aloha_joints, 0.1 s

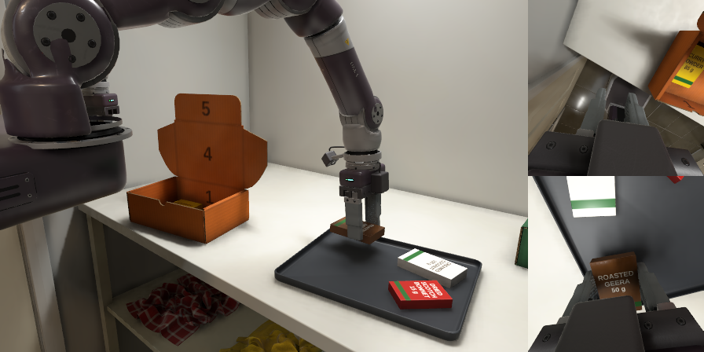R joints 24 65 7 74 -9 34 85, 505 -407 54, -2 -9 -100, -98 20 0, 59. L joints 9 19 28 106 0 28 0, 404 244 181, -1 0 -100, 16 -99 0, 31. Torso joints 741. Base. Camera -203 -615 362, 82 51 -27, 53 -85 -1
[0.163, 0.330, 0.482, 1.845, 0.001, 0.488, -0.003, 0.33, 0.416, 1.129, 0.115, 1.287, -0.161, 0.594, 1.486, 0.63, 0.741, 0.000, 0.000, 0.000]

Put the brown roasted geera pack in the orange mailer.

[0.163, 0.331, 0.482, 1.845, 0.002, 0.488, -0.004, 0.33, 0.383, 1.000, 0.128, 1.400, -0.102, 0.604, 1.258, 0.60, 0.741, 0.000, 0.000, 0.000]
